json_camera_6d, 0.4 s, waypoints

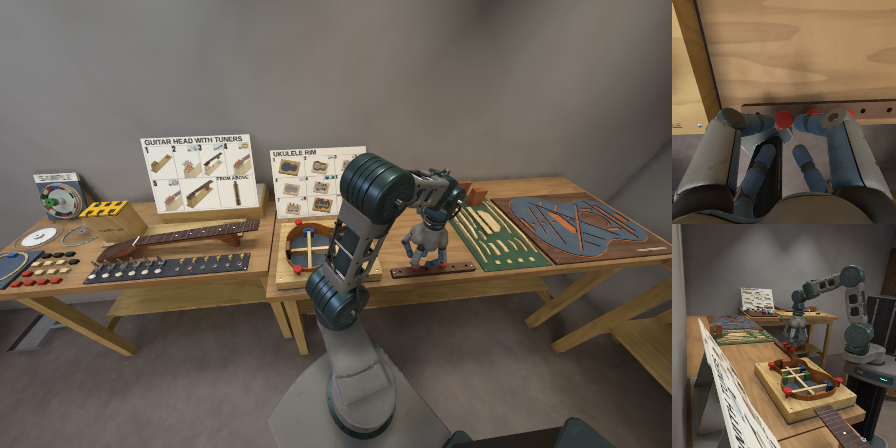R 281 117 751, 1 73 68, 76 44 -48, 42, tips 0 -30 157, 31 0 157, 0 30 157, -30 0 157. Base. Head -37 43. Camera 693, 0 -73 -68
{"arm": {"position": [0.281, 0.117, 0.751], "rotation": [0.652, -0.521, 0.551, 0.758, 0.441, -0.480], "gripper": 0.042, "thumb": [0.000, -0.030, 0.157], "index": [0.031, 0.000, 0.157], "middle": [0.000, 0.030, 0.157], "ring": [-0.030, 0.000, 0.157]}, "base": [0.000, 0.000, 0.000], "head": [-0.650, 0.752]}

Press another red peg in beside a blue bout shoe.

{"arm": {"position": [0.280, 0.141, 0.785], "rotation": [0.652, -0.523, 0.549, 0.759, 0.445, -0.476], "gripper": 0.042, "thumb": [0.000, -0.030, 0.157], "index": [0.031, 0.000, 0.157], "middle": [0.000, 0.031, 0.157], "ring": [-0.030, 0.000, 0.157]}, "base": [0.000, 0.000, 0.000], "head": [-0.650, 0.752]}
